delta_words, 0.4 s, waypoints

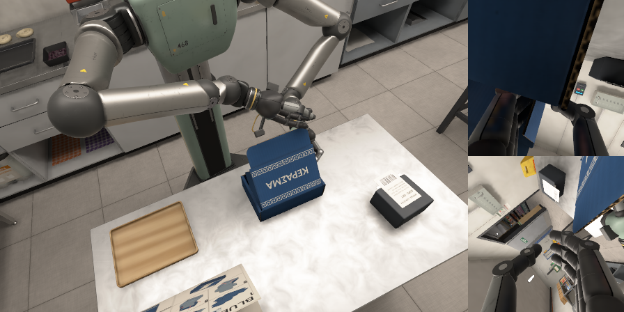R 140 571 549, 91 39 -14, -24 78 58, 13, tips 0 -16 145, 23 15 147, 0 15 146, -23 15 147. L 170 760 516, 17 17 -97, 97 17 20, 0, tips 0 4 140, 23 -10 146, 0 -10 146, -23 -10 146. Base. Camera 867, -9 80 60, 99 11 0

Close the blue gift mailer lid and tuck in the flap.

R left 5 down 31 away 9 tipaway 0 open 1t500500500i500500500m500500500r500500500 L up 1 near 1 tipaway 0 open 1t500492497i500503499m500508497r500506498 B500500500
